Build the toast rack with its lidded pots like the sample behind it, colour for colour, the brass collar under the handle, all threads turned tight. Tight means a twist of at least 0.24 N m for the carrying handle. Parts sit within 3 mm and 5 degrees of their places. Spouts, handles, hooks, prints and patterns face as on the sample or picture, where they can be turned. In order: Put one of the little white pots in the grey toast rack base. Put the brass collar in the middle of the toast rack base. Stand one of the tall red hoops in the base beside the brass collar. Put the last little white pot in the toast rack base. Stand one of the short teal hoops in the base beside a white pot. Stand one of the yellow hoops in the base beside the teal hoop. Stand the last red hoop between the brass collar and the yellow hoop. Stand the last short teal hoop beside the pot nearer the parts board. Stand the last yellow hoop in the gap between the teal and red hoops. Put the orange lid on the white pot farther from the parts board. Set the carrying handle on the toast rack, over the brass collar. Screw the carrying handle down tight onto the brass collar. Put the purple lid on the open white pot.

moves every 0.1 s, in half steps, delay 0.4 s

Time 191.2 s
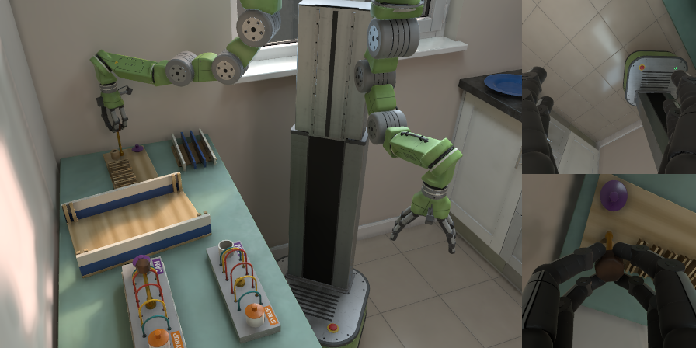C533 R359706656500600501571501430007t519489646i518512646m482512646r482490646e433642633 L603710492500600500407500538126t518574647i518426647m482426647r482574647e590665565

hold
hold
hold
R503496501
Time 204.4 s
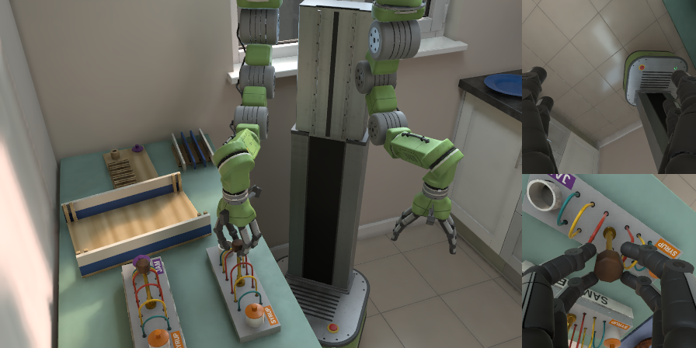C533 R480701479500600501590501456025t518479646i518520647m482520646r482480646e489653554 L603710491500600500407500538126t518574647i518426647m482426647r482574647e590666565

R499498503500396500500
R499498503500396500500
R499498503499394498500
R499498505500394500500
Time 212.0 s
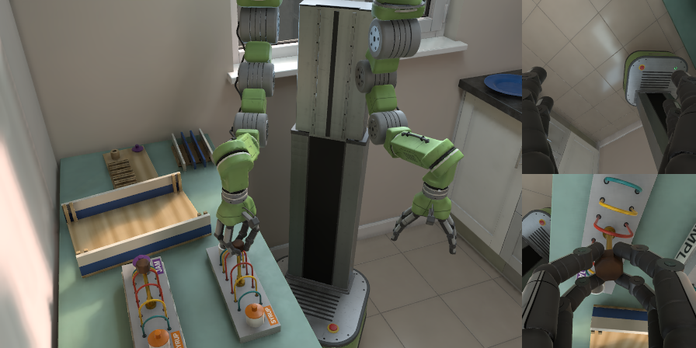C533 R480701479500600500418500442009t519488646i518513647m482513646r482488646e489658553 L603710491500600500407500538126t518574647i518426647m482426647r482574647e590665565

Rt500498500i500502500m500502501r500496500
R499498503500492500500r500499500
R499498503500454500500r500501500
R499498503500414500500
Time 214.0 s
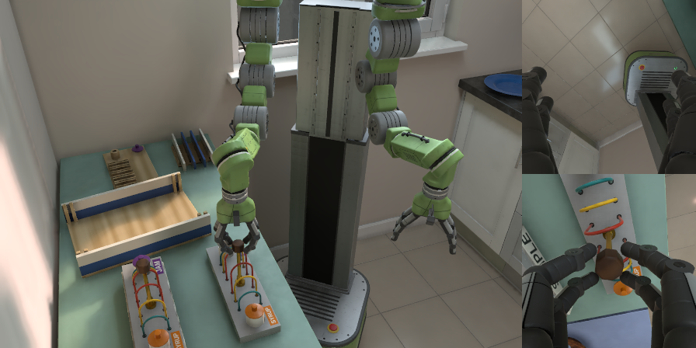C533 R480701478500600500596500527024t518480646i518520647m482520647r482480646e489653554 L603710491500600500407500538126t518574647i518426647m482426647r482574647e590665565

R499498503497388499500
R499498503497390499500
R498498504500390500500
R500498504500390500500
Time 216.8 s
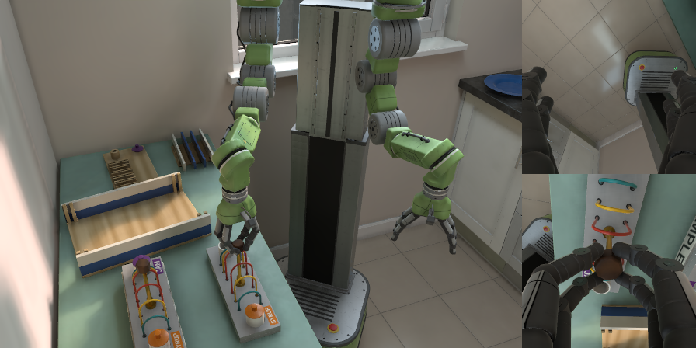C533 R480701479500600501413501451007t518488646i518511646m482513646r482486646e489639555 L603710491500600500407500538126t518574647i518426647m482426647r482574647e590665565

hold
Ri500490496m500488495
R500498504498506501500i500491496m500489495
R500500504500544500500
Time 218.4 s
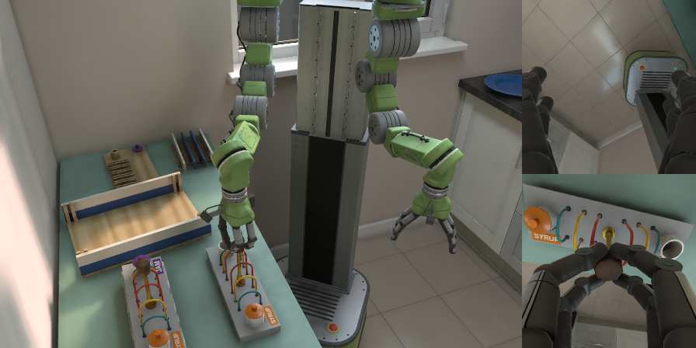C533 R480701479500600499465501594002t519491645i518509645m482511646r482488645e489647555 L603710492500600500407500538126t518574647i518426647m482426647r482574647e590665565

R500508500500608500500
R500508500500608500500
R500508500500610500500
R500508500502610499500
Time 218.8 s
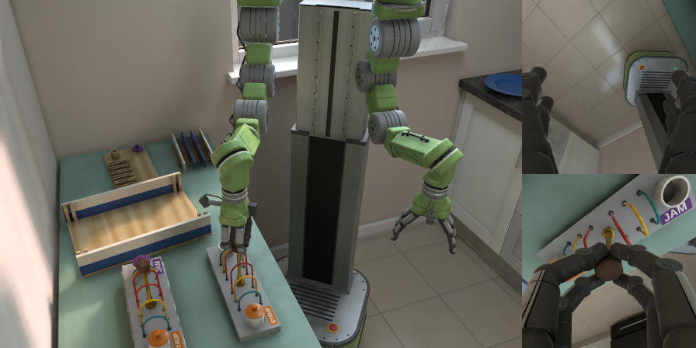C533 R480701479500600500543499590001t519491644i518509645m482511646r482488645e489650554 L603710492500600500407500538126t518574647i518426647m482426647r482574647e590665565

R500508500502608499500
R498508501503610501500
R498508501501610502500
R498508501500610500500
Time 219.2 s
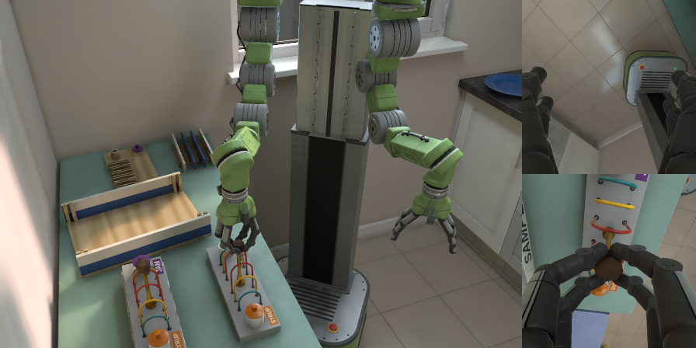C533 R480701479501600500595499532001t519491644i518509645m482511646r482488645e489653554 L603710492500600500407500538126t518574647i518426647m482426647r482574647e590665565

R498506501500610500500
R498508501502610499500
R498508501502610499500
R498508504502608499500
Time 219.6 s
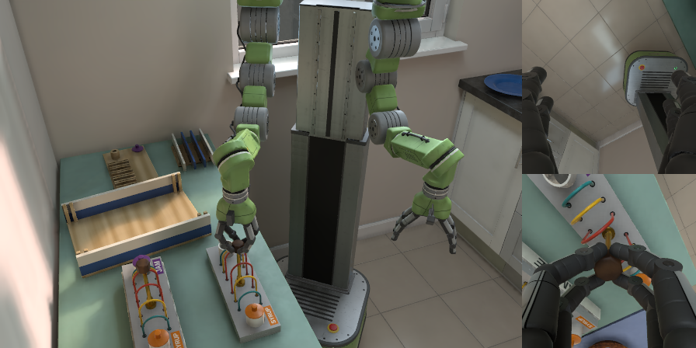C533 R480701479500600499589499454001t519491645i518508645m482510645r482488645e489655554 L603710491500600500407500538126t518574647i518426647m482426647r482574647e590665565

R498508504502610499500
R498508504502610499500
R498510504502610499500
R500510504502610499500
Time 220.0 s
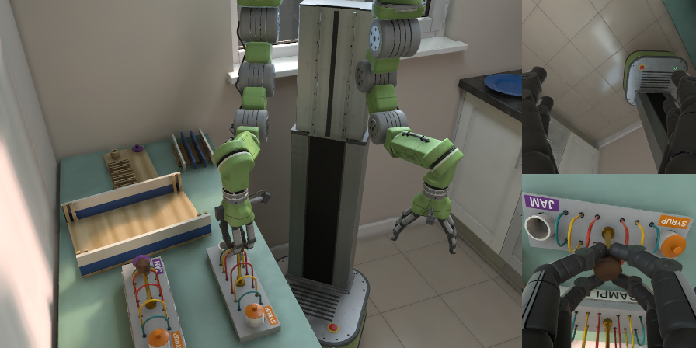C533 R480701478500600500528500404001t519491645i518508645m482510645r482488645e489656553 L603710491500600500407500538126t518574647i518426647m482426647r482574647e590665565

R500508504500602500500
R500508504500564500500
R500508504502524499500
hold
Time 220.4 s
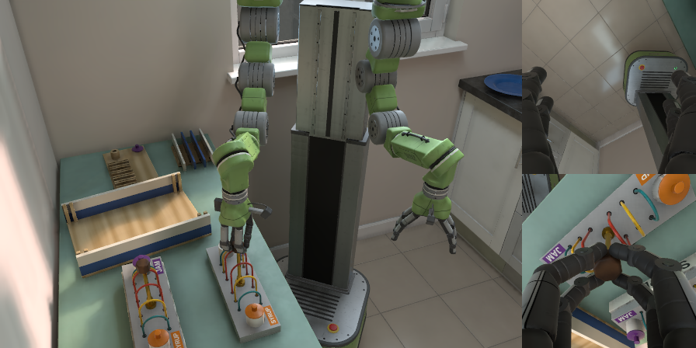C533 R480701478500600500450500413001t519491645i518508645m482510645r482488645e489657553 L603710492500600500407500538126t518574647i518426647m482426647r482574647e590665565

hold
R499500503500500500500
hold
hold
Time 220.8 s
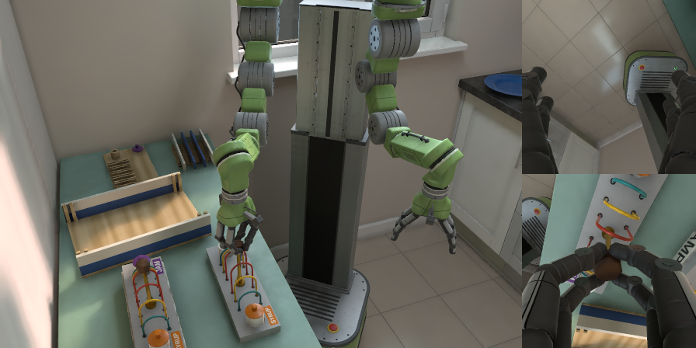C533 R480701478500600500428500431001t519491645i518508645m482510645r482488645e489658552 L603710491500600500407500538126t518574647i518426647m482426647r482574647e590665565

hold
R499498503
hold
hold
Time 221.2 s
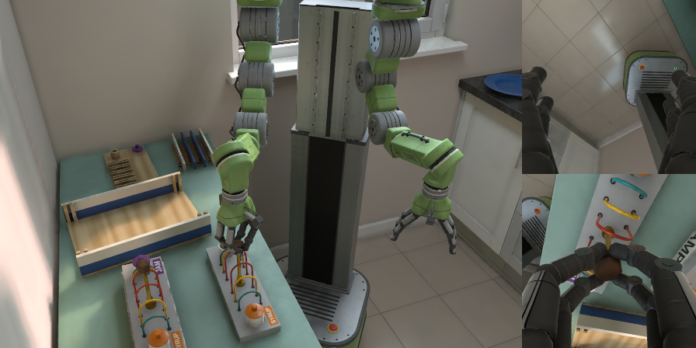C533 R480701478500600500428500431001t519491645i518508645m482510645r482488645e489658552 L603710491500600500407500538126t518574647i518426647m482426647r482574647e590665565

hold
Ri500487494
Rt499505498i500490496m500488495r500512495
Rt499498500i500499499m500497498r500504498
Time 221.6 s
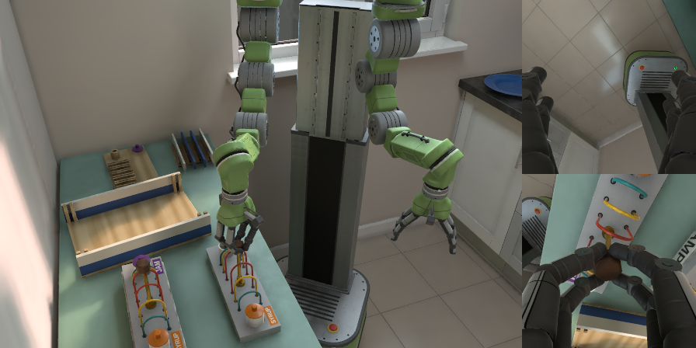C533 R480701478500600501428500431001t519491645i518508645m482510645r482488645e489658552 L603710491500600500407500538126t518574647i518426647m482426647r482574647e590665565

Rt499491501i500509501m500507500r500495500
Rt499490502i500512502m500510501r500492501
Rt499490502i500513502m500510502r500492502
Rt500495501i500507501m500506501r500493502
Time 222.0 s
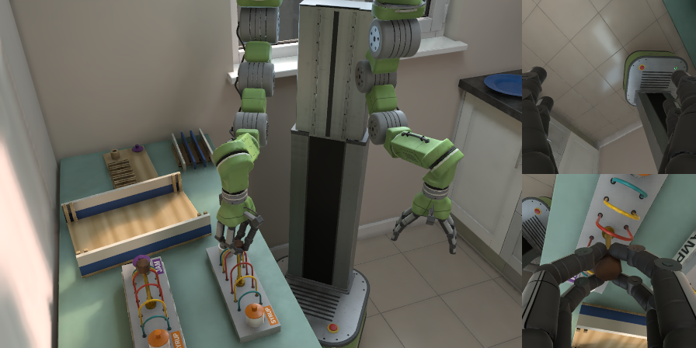C533 R480701478500600500428500431003t519490645i518508645m482510646r482487646e489658552 L603710491500600500407500538126t518574647i518426647m482426647r482574647e590665565

Rt500499500i500502500m500502500r500498500
hold
R500502504500472500500r500501500
R500506504499430498500t500501500r500501500
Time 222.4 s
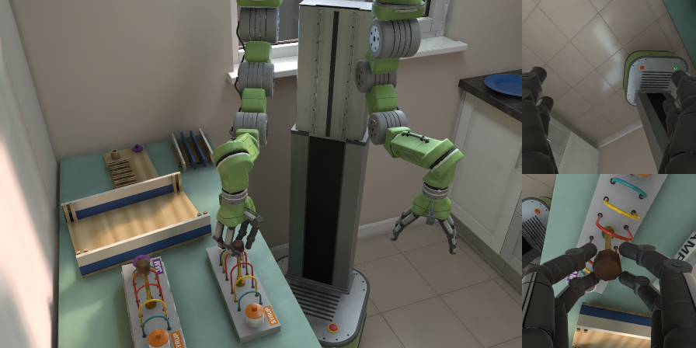C533 R480701478500600500428500431026t518479647i518521647m482520647r482479647e489658552 L603710491500600500407500538126t518574647i518426647m482426647r482574647e590665565

R500506504499400498500
R499502503498392501500
R500502504500392500500
R499498503500392500500
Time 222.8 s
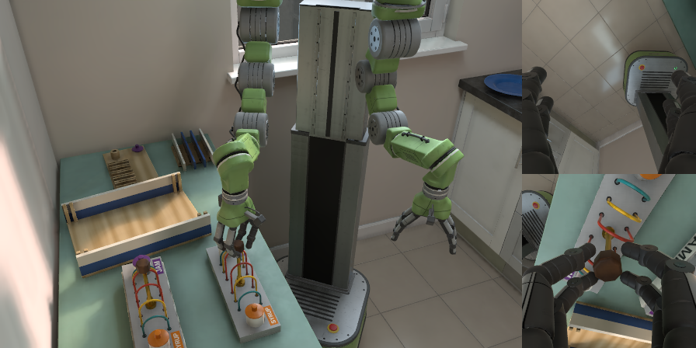C533 R480702479501600500446501416026t518479647i518521647m482521646r482479647e489658553 L603710491500600500407500538126t518574647i518426647m482426647r482574647e590665565

R499498503499392498500
R499498503499390498500
R498498504500392500500
R499498503498392501500
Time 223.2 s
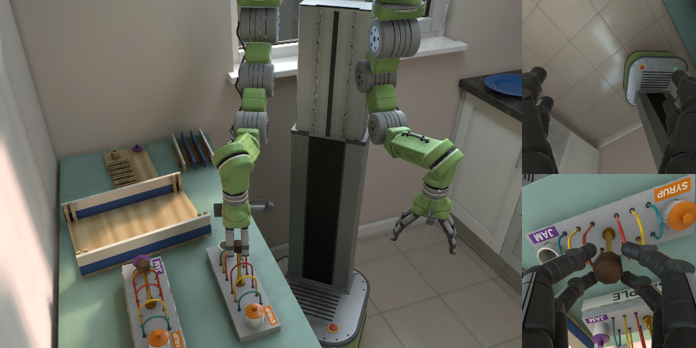C533 R480703479500600500523500403025t518480647i518521647m482521646r482479647e489657553 L603710491500600500407500538126t518574647i518426647m482426647r482574647e590665565

R500498504498392501500
R500498504500390500500
R499498503500390500500
R498498501499392498500
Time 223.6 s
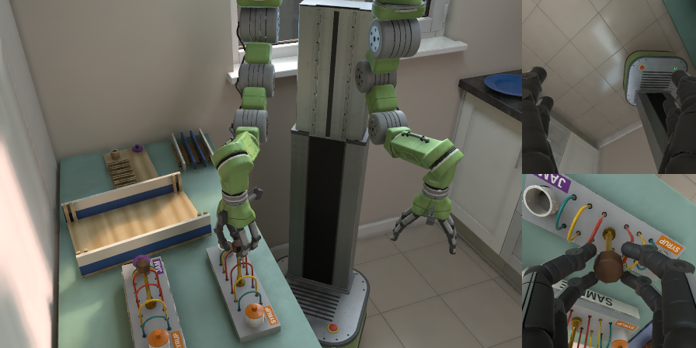C533 R480703479500600500586500450025t518480647i518521647m482521646r482479647e489656554 L603710491500600500407500538126t518574647i518426647m482426647r482574647e590665565

R499498503499392498500
R500498504498390501500
R500498504498390501500
R499498503500392500500
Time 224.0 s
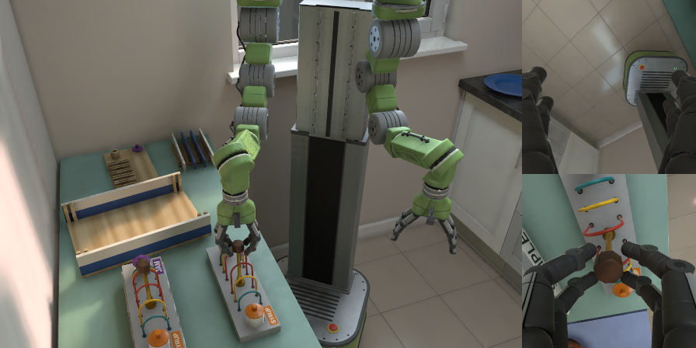C533 R480702479501600500596499528025t518480647i518521647m482521646r482479647e489654554 L603710491500600500407500538126t518574647i518426647m482426647r482574647e590665565

R499500503500392500500
R499498503499392498500
R499498503497392499500
R499498503498390501500
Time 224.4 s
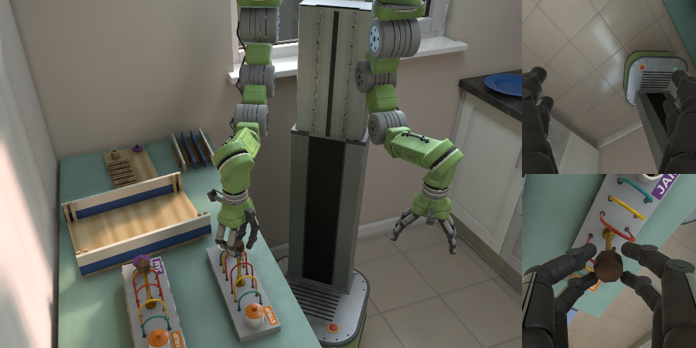C533 R480702479500600500546499589025t518480647i518521647m482521646r482479647e489651554 L603710491500600500407500538126t518574647i518426647m482426647r482574647e590665565

R500498504500390500500
R499498503500392500500
R499498503497392499500
R499498503499392498500
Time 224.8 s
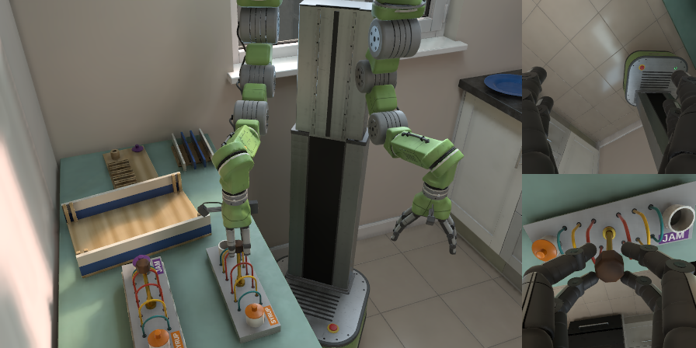C533 R480702479500600500468500595025t518480647i518521647m482521646r482479647e489649555 L603710491500600500407500538126t518574647i518426647m482426647r482574647e590665565

R498498504500392500500
R499498503500392500500
R499498503497392499500
R499498503497392499500
